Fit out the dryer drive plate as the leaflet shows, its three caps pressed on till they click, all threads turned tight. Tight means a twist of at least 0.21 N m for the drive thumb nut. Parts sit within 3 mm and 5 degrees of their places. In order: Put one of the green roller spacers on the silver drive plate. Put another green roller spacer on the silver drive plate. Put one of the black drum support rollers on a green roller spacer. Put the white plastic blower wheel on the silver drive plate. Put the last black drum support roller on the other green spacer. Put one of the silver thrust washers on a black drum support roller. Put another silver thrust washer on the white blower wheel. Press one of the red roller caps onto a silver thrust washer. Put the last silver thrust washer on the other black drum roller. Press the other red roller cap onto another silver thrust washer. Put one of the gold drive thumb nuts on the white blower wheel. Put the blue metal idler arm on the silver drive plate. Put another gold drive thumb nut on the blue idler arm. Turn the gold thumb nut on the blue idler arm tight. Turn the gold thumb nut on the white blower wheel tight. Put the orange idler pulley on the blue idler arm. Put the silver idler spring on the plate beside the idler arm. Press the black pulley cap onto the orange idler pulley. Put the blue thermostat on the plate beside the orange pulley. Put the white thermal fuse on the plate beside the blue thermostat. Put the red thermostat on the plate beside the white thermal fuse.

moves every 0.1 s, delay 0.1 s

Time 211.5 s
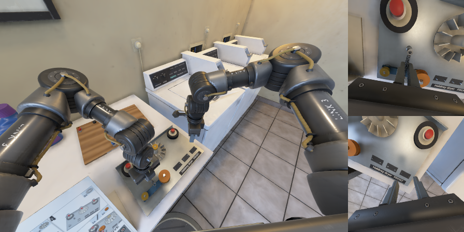C543 R521623341500600500504500600039e577531334 L471641298500600499570500572009e423544324

L500507501e503503500
L500507501
L500508500
L499507500
L499505500
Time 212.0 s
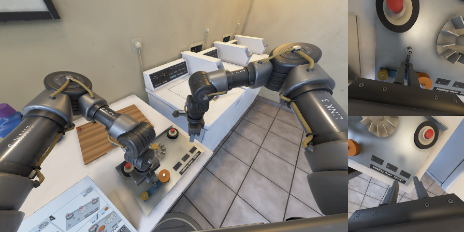C543 R521623341500600500504500600039e577531334 L471644299500600499570500571009e423547324

hold
hold
L500500500500500500510
hold
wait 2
L500498500500500500520
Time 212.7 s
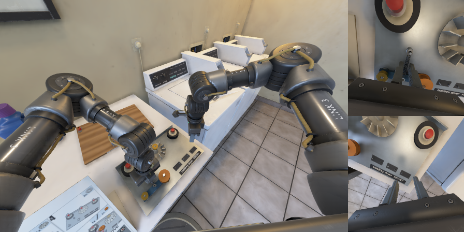C543 R521623341500600500504500600039e577531334 L470646299500600499570500571019e423548325

L499487500
L495475501
L479467507
L461466513
L446472518
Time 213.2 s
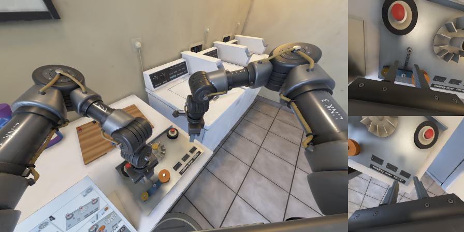C543 R521623341500600500504500600039e577531334 L469639299500600500570500571039e419540323

L441479518
L439485519e431486467
L439488520e434489462
L440492520
L439495520
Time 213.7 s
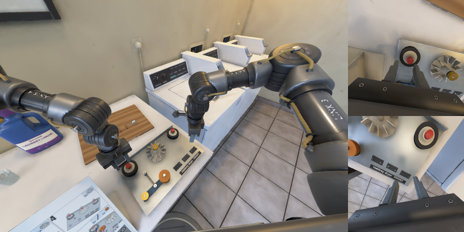C543 R521623341500600500504500600039e577532334 L439628309501600499570500571039e385531308

L437496521501500501500
L437497521
L438498521e467502464
L439498521
L438498521
